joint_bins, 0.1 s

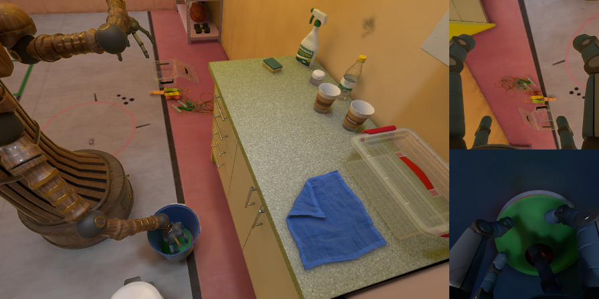R joints 62 43 -129 56 29 -33 -105, 555 -436 76, 26 -14 -96, -86 42 -29, 33, tips 0 -38 187, 58 0 179, 0 15 180, -58 0 179. L joints -34 104 79 126 -97 -95 -67, 535 425 876, 18 -7 -98, -89 -44 -14, 195, tips 0 110 179, 110 0 179, 0 -110 179, -110 0 179. Torso joints 43. Camera 569 -954 1607, 24 58 -78, 95 -30 7

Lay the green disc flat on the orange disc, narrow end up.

129 129 127 131 129 125 128 45 128 128 128 128 128 128 128 128 128 128 128 128 128 128 128 128 128 128 128 255 128 128 128 128 128 128 128 128 128 128 128 128 128
